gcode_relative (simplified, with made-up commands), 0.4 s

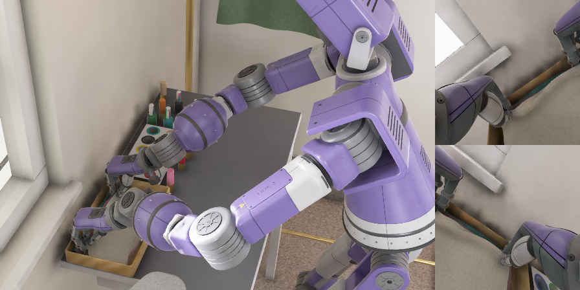R 610 34 38, 21 0 -98, 98 0 21, 0, tips 15 38 126, 20 51 126, 4 52 127, -13 47 122. L 612 215 38, 21 0 -98, -98 0 -21, 0, tips 12 -41 122, 19 -52 126, 4 -55 124, -13 -47 122. Base. Camera 66 1254 1281, 17 -76 -63, -97 -25 4

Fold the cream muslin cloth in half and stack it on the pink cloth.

T1 G91 G1 X0.0 Y0.0 Z0.0 A0.0 B0.0 C0.0 S24.7
T1 M100 (thumb) -2.3 -38.4 7.4
T1 M100 (index) 1.3 30.8 5.7
T1 M100 (middle) -1.0 26.6 3.9
T1 M100 (ring) -0.6 24.3 0.6
T2 G91 G1 X0.0 Y0.0 Z0.0 A0.0 B0.0 C0.0 S26.6
T2 M100 (thumb) -1.3 29.7 6.3
T2 M100 (index) 1.8 -31.6 6.5
T2 M100 (middle) -0.1 -16.3 2.2
T2 M100 (ring) -0.5 -24.7 1.5
